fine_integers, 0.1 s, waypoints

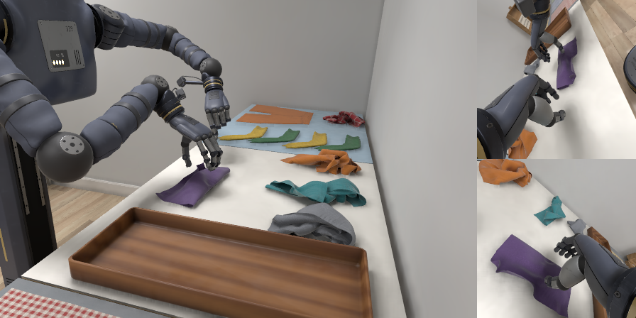R 455 66 70, 9 0 -100, 100 -3 9, 58, tips 15 10 124, 21 84 125, 4 83 125, -13 84 121, -28 86 110. L 420 271 92, 18 0 -98, -34 94 -6, 15, tips 15 -25 124, 15 -68 125, 7 -44 74, -10 -41 66, -21 -39 60. Base. Camera 781 -744 401, -25 91 -34, 96 28 4
45501,6562,7012,22081,21411,924,5838,1486,1007,12418,2115,8352,12523,371,8339,12497,-1272,8400,12136,-2775,8630,10979,42006,27137,9198,-5182,29209,-473,1539,1461,-2525,12437,1535,-6762,12501,655,-4366,7403,-959,-4058,6604,-2142,-3877,5991,0,0,0

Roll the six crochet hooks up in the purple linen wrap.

45547,6357,6162,22112,21405,922,6648,1487,334,12419,2116,8936,12526,371,9022,12499,-1272,9034,12139,-2774,9075,10820,42027,27122,9185,-5132,29149,-466,1434,1472,-2502,12440,1522,-6780,12518,648,-4301,7395,-961,-4056,6555,-2120,-3882,6001,0,0,7
